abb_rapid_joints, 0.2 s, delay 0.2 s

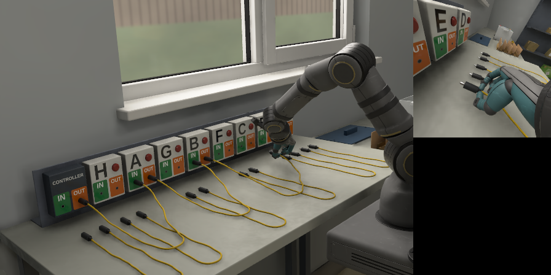R joints -41 26 -41 110 -40 43 142, 517 -80 25, 45 -8 -89, -17 -99 0, 0, tips 14 30 90, 17 44 91, 5 37 58. Torso joints 449. Base. Camera -387 1073 487, 71 -66 -25, -69 -72 -6
MoveAbsJ [-41.1,25.8,-40.5,110.1,-39.8,43.3,142.3], vmax, fine, tool0;
g_MoveTo 0.0;
Set_thumb [14.3,30.0,90.1];
Set_index [17.3,43.9,91.3];
Set_middle [5.1,36.5,57.6];
Set_torso [448.8];
Set_base [0.0,0.0,0.0];

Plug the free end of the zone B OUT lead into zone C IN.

MoveAbsJ [-37.9,30.5,-35.5,94.1,-31.6,53.5,132.2], vmax, fine, tool0;
Set_thumb [15.3,35.5,87.9];
Set_index [17.2,38.9,88.8];
Set_middle [5.1,36.5,54.8];
Set_base [0.0,0.1,0.0];
